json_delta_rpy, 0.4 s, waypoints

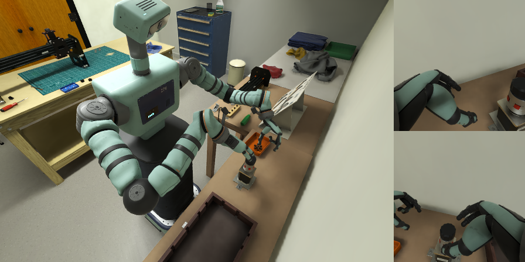R 468 66 1049, 14 55 -82, 98 -22 1, 53, tips 13 6 105, 17 72 105, -1 71 107. L 521 198 991, 5 -57 -82, -100 -9 0, 34, tips 13 -7 105, 13 -71 105, 5 -37 62. Base. Camera 609 -384 1577, -45 56 -69, 79 62 -1

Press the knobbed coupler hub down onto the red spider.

{"right": {"position": {"x": -2.6, "y": -58.1, "z": 26.0}, "rotation": {"roll": 0.6, "pitch": 0.5, "yaw": -1.6}, "thumb": {"thumb_x": 0.2, "thumb_y": -0.5, "thumb_z": -0.9}, "index": {"index_x": -0.1, "index_y": 1.0, "index_z": 0.0}, "middle": {"middle_x": 4.7, "middle_y": 1.1, "middle_z": -2.3}}, "left": {"position": {"x": -9.0, "y": 8.2, "z": 12.0}, "rotation": {"roll": 0.0, "pitch": 0.1, "yaw": -0.1}, "grip": 0.43, "thumb": {"thumb_x": -0.2, "thumb_y": 0.0, "thumb_z": 0.0}, "index": {"index_x": -0.5, "index_y": -0.8, "index_z": 0.0}, "middle": {"middle_x": 0.0, "middle_y": 0.2, "middle_z": -0.1}}, "base": {"forward": 0.4, "left": 0.1, "turn_left": 0.0}}
